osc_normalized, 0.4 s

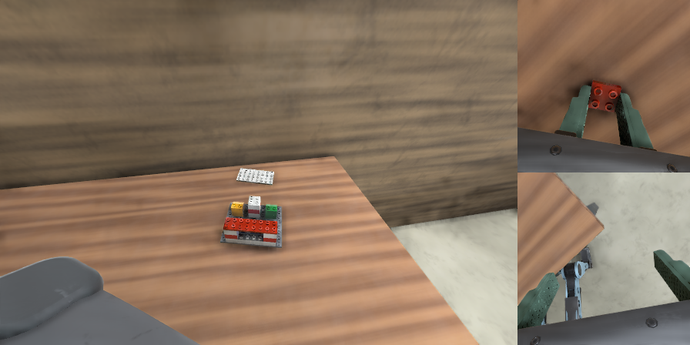R 362 -350 201, 1 0 -100, 0 -100 0, 110. L 194 828 15, 1 -1 -100, -41 -91 1, 31. Base. Head 21 42. Camera 222 30 457, 69 27 -67, 36 -93 0

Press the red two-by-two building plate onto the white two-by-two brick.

[0.000, 0.000, 0.000, 0.000, 0.000, 0.000, -1.00, 0.027, -0.057, 0.052, 0.001, 0.000, 0.006, 0.99, 0.000, 0.000, 0.000, 0.000, 0.000]
